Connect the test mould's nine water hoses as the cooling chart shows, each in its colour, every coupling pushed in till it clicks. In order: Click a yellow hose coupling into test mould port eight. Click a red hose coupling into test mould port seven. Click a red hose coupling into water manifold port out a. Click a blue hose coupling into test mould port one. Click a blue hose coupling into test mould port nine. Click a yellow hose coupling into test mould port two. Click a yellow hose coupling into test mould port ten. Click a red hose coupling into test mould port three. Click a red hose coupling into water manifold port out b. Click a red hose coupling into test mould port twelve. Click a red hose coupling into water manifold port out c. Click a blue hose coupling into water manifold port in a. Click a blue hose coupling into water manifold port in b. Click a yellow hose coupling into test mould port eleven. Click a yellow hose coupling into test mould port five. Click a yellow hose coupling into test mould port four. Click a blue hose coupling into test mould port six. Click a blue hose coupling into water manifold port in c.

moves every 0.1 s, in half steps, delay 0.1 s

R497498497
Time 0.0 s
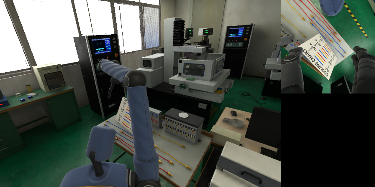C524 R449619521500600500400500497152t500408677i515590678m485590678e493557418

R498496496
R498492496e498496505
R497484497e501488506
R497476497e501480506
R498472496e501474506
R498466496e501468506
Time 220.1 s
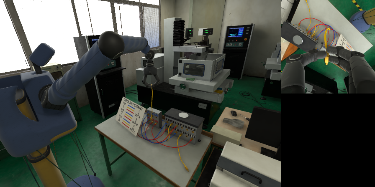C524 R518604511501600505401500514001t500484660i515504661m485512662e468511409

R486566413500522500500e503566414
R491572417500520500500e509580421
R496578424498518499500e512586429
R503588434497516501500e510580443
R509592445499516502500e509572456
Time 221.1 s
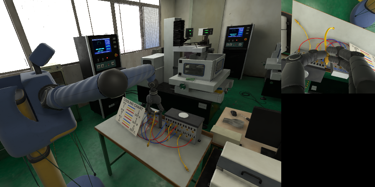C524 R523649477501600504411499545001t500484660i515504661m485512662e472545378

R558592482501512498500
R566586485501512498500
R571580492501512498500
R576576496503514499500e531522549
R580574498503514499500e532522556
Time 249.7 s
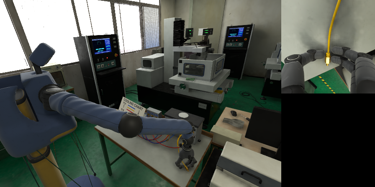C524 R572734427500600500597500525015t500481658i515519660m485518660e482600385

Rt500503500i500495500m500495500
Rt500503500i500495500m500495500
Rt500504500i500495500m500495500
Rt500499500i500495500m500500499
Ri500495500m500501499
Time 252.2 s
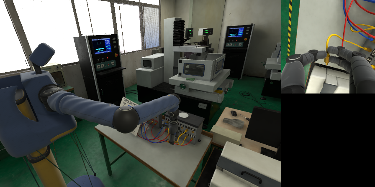C524 R555695454502600499539500592003t500485659i515507661m485514660e479587378

R510480546501432498500t500510494i500491494e520472539
R511484540501432498500t500511494i500490494m500490495e516480533
R510490537503432499500
R512494536503432499500t500512493m500489494
R515496535503432497500i500489493
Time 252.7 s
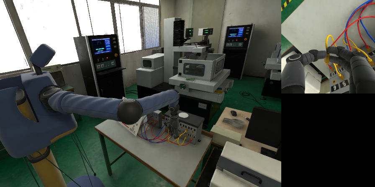C524 R559692466503600502477498597002t500485659i515506661m485514661e483582386

R518498539503432499500t500513493m500488494
R521500542504436500500
R531508559504446500500t500514492i500489493m500487494e528496569
R540520568503460499500e534500591
R543532567501478498500t500515491i500488492m500486492
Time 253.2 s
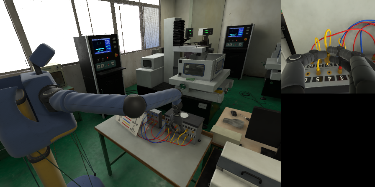C524 R566694478500600507429496570001t500486659i515505661m485514661e488581397

R538542552
R527530534
R515518520
R505504509
hold
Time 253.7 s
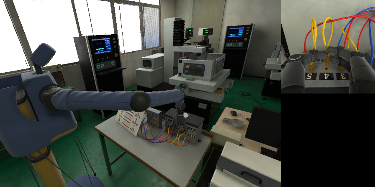C524 R574702489500600507425496566001t500486659i515505661m485514661e494584415

hold
R497496501
hold
hold
hold
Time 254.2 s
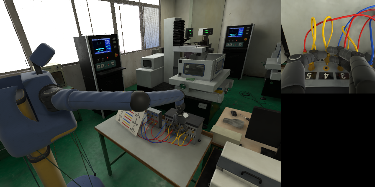C524 R574702489501600507425496566001t500486659i515505661m485514661e494584415

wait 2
R497496501
R501496503497500501500
R505494504497498503500
R506492507497498503500
R504494506
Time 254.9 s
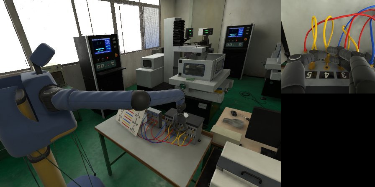C524 R575702490499600505425496566001t500486659i515505661m485514661e494584418

R503494508497500501500
R503496508
R503496508
R502496505
R501494507
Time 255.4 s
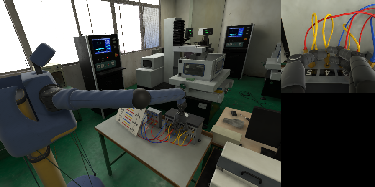C524 R577702491498600504425496566001t500486659i515505661m485514661e495584423

R503494508
R505496509
R504496511
R506496511
R508496512
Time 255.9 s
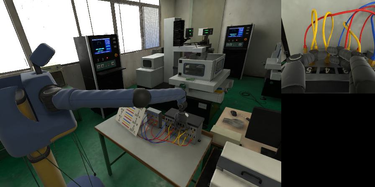C524 R578702493498600504425496565001t500486659i515505661m485514662e496584426

R508496512
R509494515
R512494518
R513496521
R512496518t500515490i500487492m500484491
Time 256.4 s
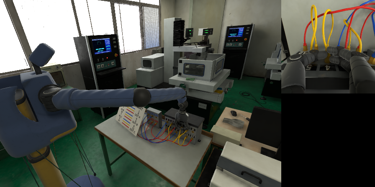C524 R580702494498600504425496566001t500486659i515505661m485514661e496585430

R514496522
R497496501
hold
hold
hold
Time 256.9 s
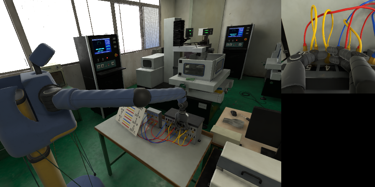C524 R580702494498600504425496566001t500486659i515505661m485514661e496585429

hold
hold
R495496502
R492496499
hold
hold
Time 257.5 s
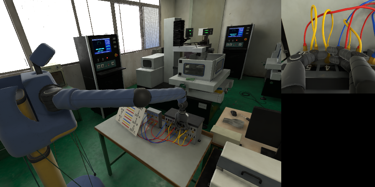C524 R580702494498600504425496566001t500486659i515505661m485514661e496585428

hold
R496494500
hold
hold
hold
Rt500514490i500489492m500485492
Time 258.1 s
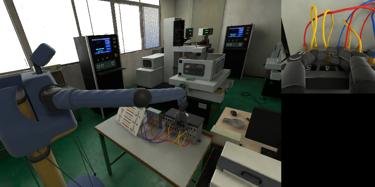C524 R580702494498600504425496566000t500486659i515504661m485514662e496585428

Rt500506494i500499496m500493495
Rt500495499i500512499m500504498
Rt500489501i500517499m500509499
Rt500488502i500517500m500510499
R496496498t500491500i500510500m500507500
Rt500494499i500504500m500502500
